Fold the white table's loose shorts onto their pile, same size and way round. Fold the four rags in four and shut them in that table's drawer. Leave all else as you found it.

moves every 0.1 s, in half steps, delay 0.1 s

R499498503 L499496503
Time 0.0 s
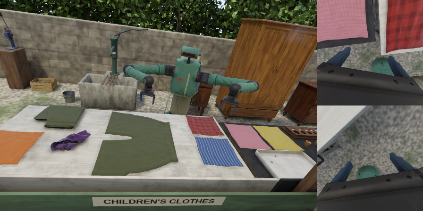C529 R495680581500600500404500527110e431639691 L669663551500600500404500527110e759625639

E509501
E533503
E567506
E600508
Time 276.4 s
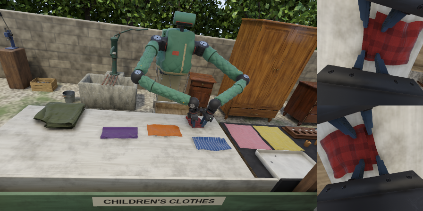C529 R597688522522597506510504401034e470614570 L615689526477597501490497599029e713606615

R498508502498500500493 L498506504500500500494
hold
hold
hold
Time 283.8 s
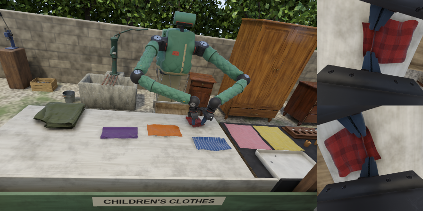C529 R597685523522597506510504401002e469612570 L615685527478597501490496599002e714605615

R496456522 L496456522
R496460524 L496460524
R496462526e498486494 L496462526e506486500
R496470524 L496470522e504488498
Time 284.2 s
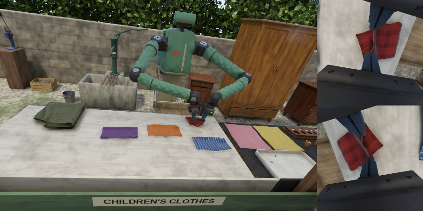C529 R596676527522597505510503401002e466609569 L615676531478597501490497599002e717601617

R496478516 L496480518
R496488510 L496488510
hold
L498496502
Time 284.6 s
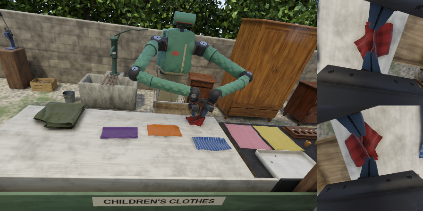C529 R596672531522597505510503401002e464607569 L614672534478597501490496599002e719599618

hold
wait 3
L496496502
hold
hold
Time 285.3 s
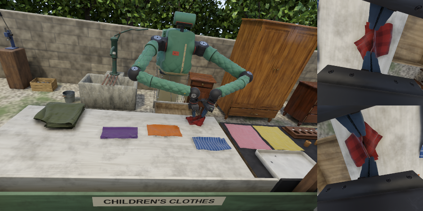C529 R596672531522597506510503401002e464607569 L614672535478597501490496599002e719599618

hold
hold
R498500516504500500500 L496500516504500502500
R498502528510500500500 L496504530510500502500
R500506532516500502500 L496508536516500502500
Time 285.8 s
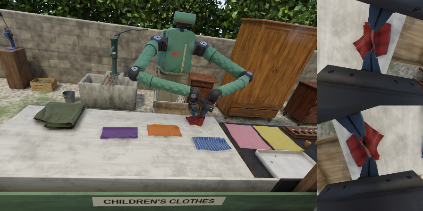C529 R596672534522597509510507401002e464608569 L614672537477597505490493599002e720599619

R500508532520500502500 L498510534520500502500
R500514520524500502500 L500514522524500502500
R500516506526500502500 L500516508526500502500
R500520498528500502500 L500520500530500502500
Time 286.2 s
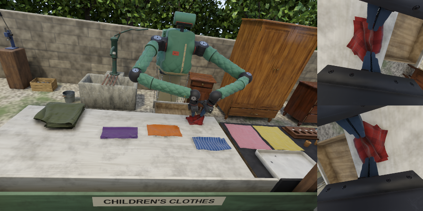C529 R596675538520595523510521403002e466610570 L614675542475595518490479597002e719601619

R502520494530500502500 L502522496530500502500
R502520492530500504500 L502520494530500502500e456518464
R502518490530500504500 L502518492530500502500
R504518488530500502500 L502516488528500502500
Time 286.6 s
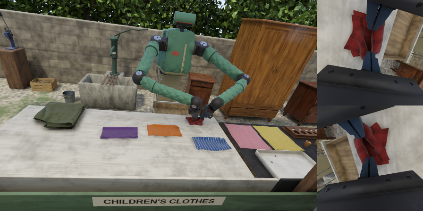C529 R597680535518587546509545411002e476616570 L615681540473587542491454589002e710605612

R504520484528500502500 L504518484528500502500
R502514482522500504500e566510494 L504514482524500502500
R502508486516500502500e554502494 L502510486516500502500
Re540504496 L500502494508500500500
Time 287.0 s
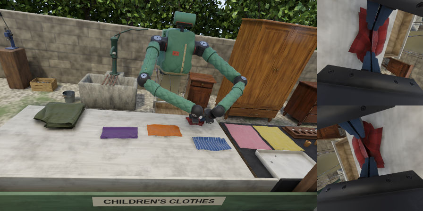C529 R598684532516577561508561421002e486618569 L616684536471577556492439579002e702609607

R498498500 L498498500
hold
hold
hold
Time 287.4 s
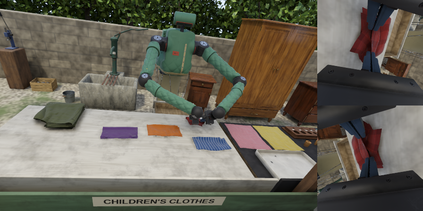C529 R598684531517577562508561421002e486618569 L616684536471577557492439579002e702609606

hold
R498498500
hold
L498498502
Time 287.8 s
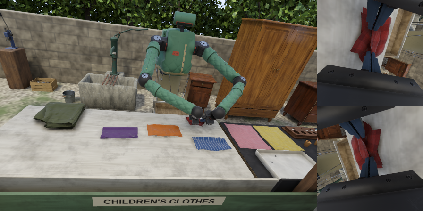C529 R598685531517577562508561421002e486618569 L616685536471577557492439579002e702609606

hold
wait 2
R498498494 L500496490
R498498486 L500498480
R498498482 L500498476
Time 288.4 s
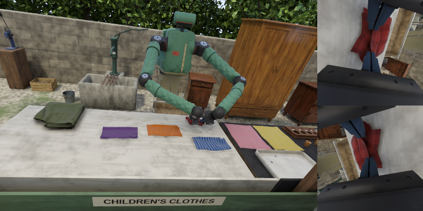C529 R598685530517577561508561421002e487618569 L616685535471577557492439579002e701609605

R498498482 L500498480
L500496488
R498496500500500500500
R498498502
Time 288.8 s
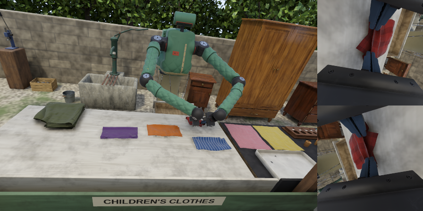C529 R598685527517577562508561421002e489617569 L617685530471577557492439579002e698609603

hold
hold
hold
R498496502500500500516 L498496502500500500516
R498494502
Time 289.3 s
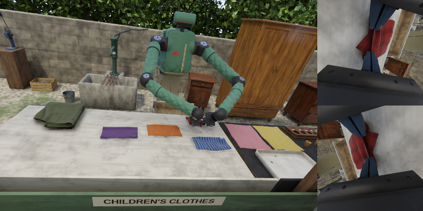C529 R598685527516577562508561421002e489618569 L617685530471577557492439579002e698609603

hold
hold
hold
hold
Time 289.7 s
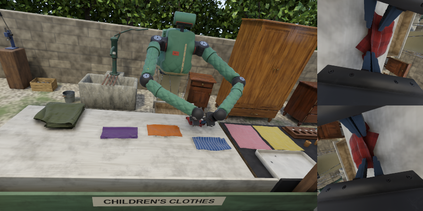C529 R598685527516577562508561421018e489617569 L617685530471577557492439579010e698609603

hold
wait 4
R498496504 L498496502
hold
hold
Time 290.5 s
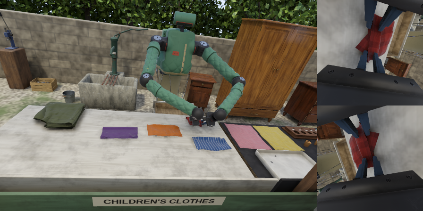C529 R598685527516577562508561421018e489617569 L617685530471577557492439579018e698609603

hold
R494482488500500500503 L504482490500500500503
R492468476500500500506 L510466478500500500506e480484478
R490458476494500500500 L510458478496500498500
R490460488488500498504 L506460488490500498504
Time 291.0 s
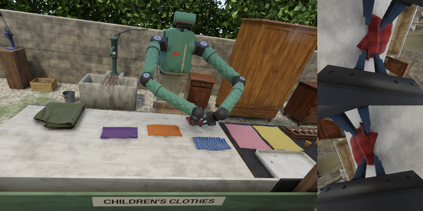C529 R597681524516577562508561421024e489616568 L618682528471577557492439579024e698607602

R490464506480500498500 L494464506480500498500
R492468522472500498505e462480496 L484466522470500496505
R492474536468500496500e450480500 L476472536468500496500
R492478542468500496504 L476480540468500498504
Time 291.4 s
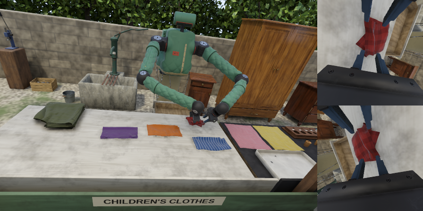C529 R596674525518586548508547412033e477610567 L617674529473586543491453588033e707601607

R492486542468500496500 L478490540468500498500
R492496542470500496504 L482496540468500496504
R490502542470500496500 L484502542468500496500
R488506544468500496503 L486506544470500498503e528500530
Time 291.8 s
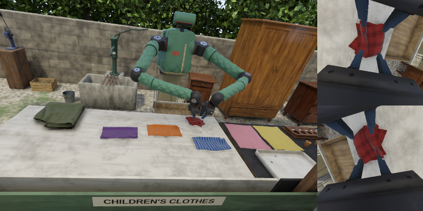C529 R594672534520595526509524403041e465608569 L613672538476595521490476597041e716600615

R486512550468498496500 L486510550468500498500
R488514550470498496500 L488512550470500498500
R488514540476500498500 L490516544476500498500
R490512530482500498500 L494514532482500498500
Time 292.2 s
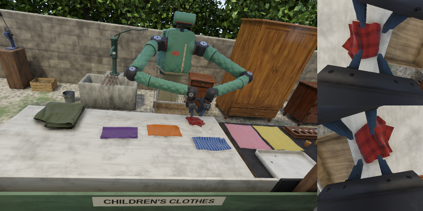C529 R592675543522597505510503401044e458609572 L610674547477597501490497599044e722600622

R494508516490500498500 L496506516490500498500
R498502508498500500503 L498500504498500500503
R498498502 L498498500500500500500
hold
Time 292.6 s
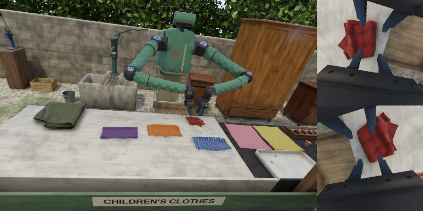C529 R591677547523597497510494401044e455610573 L610677551478597493490505599047e724601625

hold
hold
R502502502498496500500 L498502506500496500500
R504510502498490500496 L500508508498490500496
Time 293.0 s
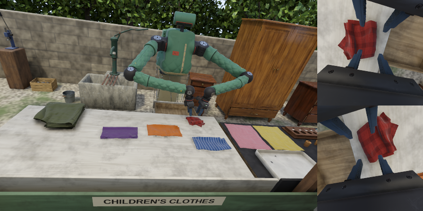C529 R591677547523597497511495401047e455610573 L610677551478597492489505599047e724601625

R506516502498486500500 L502514508498486500500
R508518502498484500493e520502494 L504518508498484502493
R506520502498482500500 L502520508498482502500
R502518502498482502500 L500518506498482500500
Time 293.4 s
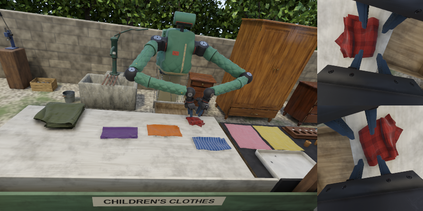C529 R593681547523597499523493403040e458610572 L611681552478597488477507597040e725604628

R500520502500488500500 L498520504500488500500
R500520500500494500500 L498520502500494500500
R498522502 L498520500
R498518502 L498520502
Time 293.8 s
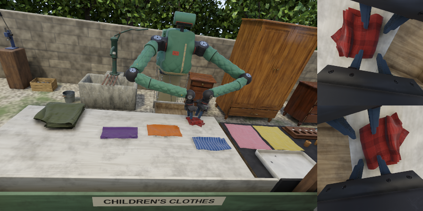C529 R593687547522597500529493405040e459612573 L611686552479597487471507595040e724607629

R498514502 L498516502
R498510502 L498510502
R498506502 L498504502
hold
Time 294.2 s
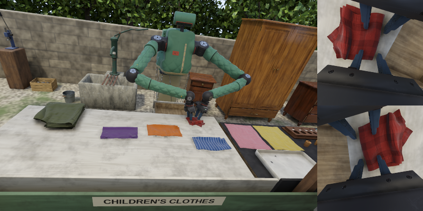C529 R593688547522597499529493405040e459613573 L611689552479597487471507595040e724608629

hold
R498506502502500500494 L500504502500500500494
hold
hold
hold
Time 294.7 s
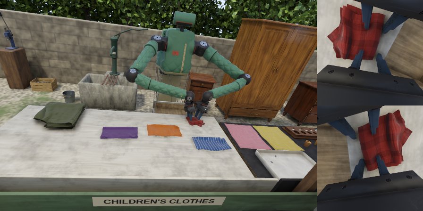C529 R593688547523597499529492405034e459613573 L611689552479597486471507595034e724608629

hold
R498506504502500500494 L498502500500500498494
hold
R498504504502500500497 L498502502
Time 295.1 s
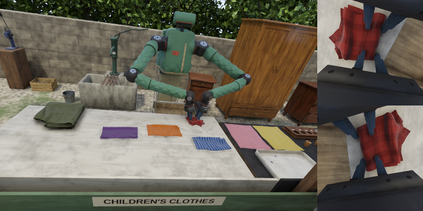C529 R594688547523597499529492405029e459613573 L611689552480597486471508595028e724608629

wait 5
R498506504502500500503
hold
hold
hold
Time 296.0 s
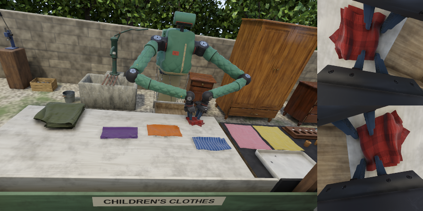C529 R594688547523597499529492405029e459613573 L611689552480597486471508595028e724608629

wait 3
R498506504502500502497
R498506504502500502496
hold
hold
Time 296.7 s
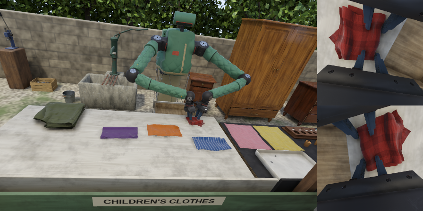C529 R594688547522597499529492405026e460613573 L611689552480597486471508595028e724608629

hold
hold
hold
R498506504502500500503
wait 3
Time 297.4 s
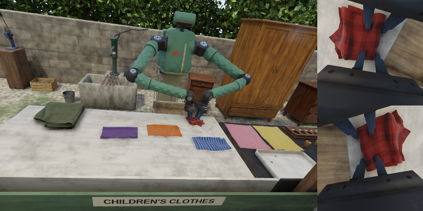C529 R594688547522597499529493405029e459613573 L611689552480597486471508595028e724608629

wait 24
R498504502500500500493 L498502502502500500490
L498502502502500500490
L498502502500500500490
hold
L500502504502500500503
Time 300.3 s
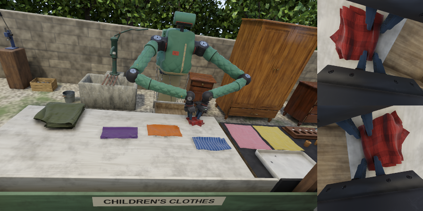C529 R594688547522597499529492405023e459613573 L611689552480597486471508595019e724608629

hold
R496504504502500500490 L498502502500500500496
R496504504502500500490
hold
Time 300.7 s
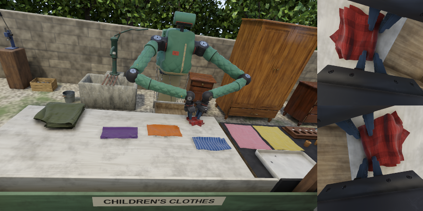C529 R594688547523597499529492405014e459613573 L611689552479597486471508595015e724608629

hold
R498506502502500500493 L500502502502500500492
R498504502502500500493 L500502502502500500492
R496504502500502500493
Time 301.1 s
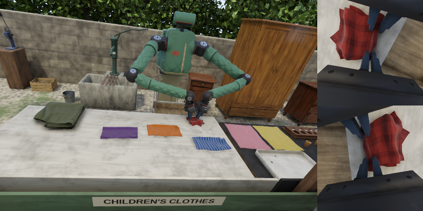C529 R594688547523597500529493405012e459613573 L611689552479597487471507595007e724608629

R496506500500502500494
R496506500500500502494
R496506502500500502495
R496506500500500500495
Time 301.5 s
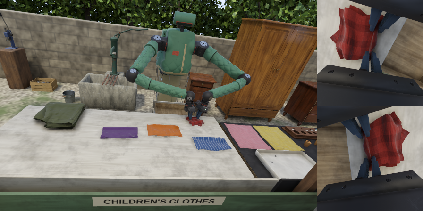C529 R594688547523597499529492405010e459613573 L611689552479597487471507595007e724608629

R496506500502500500495
hold
hold
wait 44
R496490498 L500486498e498490490
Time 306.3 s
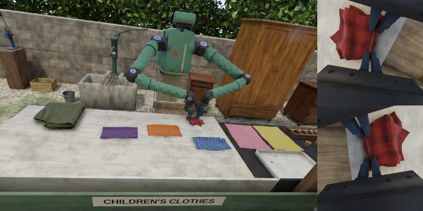C529 R594688547523597500529493405010e459613573 L611689552479597487471507595007e724608629

R496472494500502500500 L500470492500502500500
R498454492498504500500 L500452490500504500500
R498438496498504500500 L500438494498504498500
R496432504498506500500e498468488 L498432500498506498495
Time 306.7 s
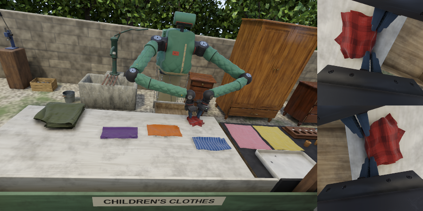C529 R594682545523597499527493404003e458609572 L611682550479597487473507596005e725603628

R494434510496508500500 L496434506496508498500
R494436514496510498500 L496436508496508498500
R492440518496510498500 L496440514496510498500
R492442528494508498500 L494442522494510498500
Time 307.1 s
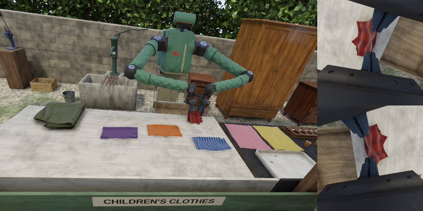C529 R593668547524597495521490403003e455603571 L611668551479597485478510597003e727598628

R492446540494508498500 L492446534494510498500e510476504
R490460550494508498500 L492460544494508498500e510484508
R490472556492510498500 L490472550492508498500e512490512
R488494558492508498500 L488492552492508498500
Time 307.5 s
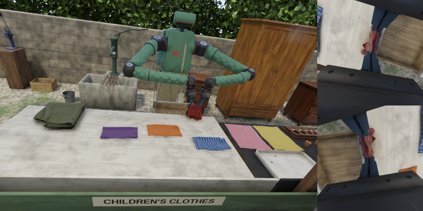C529 R592659554524596490516486402003e453601571 L610659557480596483484514598003e730594630

R488506556494506498500 L488506550492506498500
R488516546494504500500 L490516544494504498500
R492516534496502500500 L492516534496504498500
R494508520498502500500 L494510518
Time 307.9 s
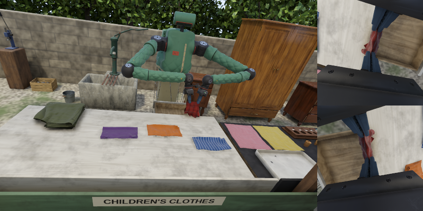C529 R589660567525595483510480403003e450605573 L608660568480595478489521597003e732595634

R496502508
L498498502
hold
hold
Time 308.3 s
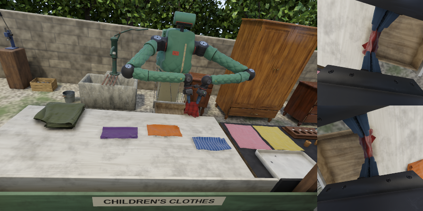C529 R589661568524595482510479403003e450605573 L607661570480595478490521597003e732596634

hold
hold
hold
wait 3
R496510512498500500500 L496508512498500500500
